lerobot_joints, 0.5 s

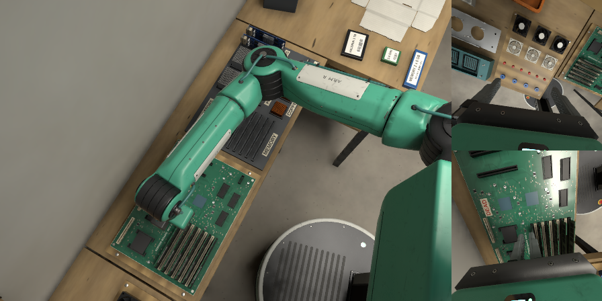R joints 71 20 -80 94 -108 95 -5, 571 -26 65, 0 -1 -100, -97 22 0, 11. L joints 92 65 -83 115 95 -98 51, 511 334 224, 0 0 -100, 0 -100 0, 110. Torso joints 635. Base. Camera 399 97 981, 10 -33 -94, -96 -27 0
{"right_j1.pos": 70.9, "right_j2.pos": 20.3, "right_j3.pos": -79.6, "right_j4.pos": 94.3, "right_j5.pos": -108.0, "right_j6.pos": 95.0, "right_j7.pos": -5.4, "right_grip.pos": 10, "left_j1.pos": 91.9, "left_j2.pos": 64.7, "left_j3.pos": -82.6, "left_j4.pos": 115.0, "left_j5.pos": 94.5, "left_j6.pos": -97.9, "left_j7.pos": 50.7, "left_grip.pos": 100, "t1.pos": 635.2, "forward.pos": 0.0, "left.pos": 0.0, "turn_left.pos": 0.0}

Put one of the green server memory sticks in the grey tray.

{"right_j1.pos": 70.7, "right_j2.pos": 12.4, "right_j3.pos": -81.0, "right_j4.pos": 88.3, "right_j5.pos": -109.4, "right_j6.pos": 94.0, "right_j7.pos": -3.3, "right_grip.pos": 10, "left_j1.pos": 91.9, "left_j2.pos": 64.6, "left_j3.pos": -82.6, "left_j4.pos": 115.0, "left_j5.pos": 94.5, "left_j6.pos": -97.9, "left_j7.pos": 50.8, "left_grip.pos": 100, "t1.pos": 635.2, "forward.pos": 0.0, "left.pos": 0.0, "turn_left.pos": 0.0}
